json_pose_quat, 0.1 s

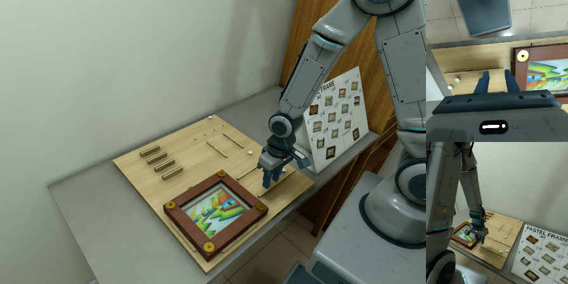R 376 36 103, 0 0 -100, 14 99 0, 35. Base. Camera 140 612 731, 49 -60 -63, -75 -66 4
{"arm": {"position": [0.376, 0.036, 0.103], "rotation": [0.002, -0.068, -0.998, -0.001], "gripper": 0.035}, "base": [0.000, 0.000, 0.000]}

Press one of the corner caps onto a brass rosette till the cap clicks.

{"arm": {"position": [0.393, -0.028, 0.100], "rotation": [0.002, -0.069, -0.998, -0.001]}}
